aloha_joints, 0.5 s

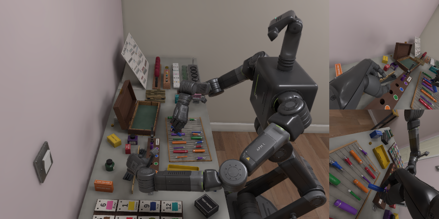R joints 40 28 -44 112 57 -74 -47, 443 -42 103, 41 0 -91, -7 100 -3, 3, tips 15 35 124, 16 59 126, 6 45 63, -10 43 56, -22 41 51. L joints 59 36 -57 48 132 -62 -25, 586 178 112, -30 -78 -55, -90 42 -10, 11, tips 15 -29 124, 15 -66 125, 7 -43 74, -10 -40 66, -21 -39 59. Torso joints 313. Base. Camera 493 1087 980, 0 -83 -56, -100 -2 2
[1.028, 0.622, -1.000, 0.846, 2.300, -1.090, -0.433, 0.11, 0.015, -0.029, 0.124, 0.015, -0.066, 0.125, 0.007, -0.043, 0.074, -0.010, -0.040, 0.066, -0.021, -0.039, 0.059, 0.697, 0.496, -0.763, 1.954, 1.001, -1.298, -0.813, 0.03, 0.015, 0.035, 0.124, 0.016, 0.059, 0.126, 0.006, 0.045, 0.063, -0.010, 0.043, 0.056, -0.022, 0.041, 0.051, 0.313, 0.000, 0.000, 0.000]

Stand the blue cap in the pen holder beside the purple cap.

[1.028, 0.622, -1.001, 0.845, 2.300, -1.090, -0.433, 0.11, 0.015, -0.028, 0.124, 0.015, -0.065, 0.125, 0.007, -0.043, 0.074, -0.010, -0.040, 0.066, -0.022, -0.039, 0.059, 0.598, 0.259, -0.913, 1.809, 0.262, -0.831, -0.850, 0.00, 0.017, 0.053, 0.118, 0.019, 0.041, 0.119, 0.006, 0.045, 0.064, -0.010, 0.043, 0.056, -0.021, 0.041, 0.052, 0.313, 0.000, 0.000, 0.000]
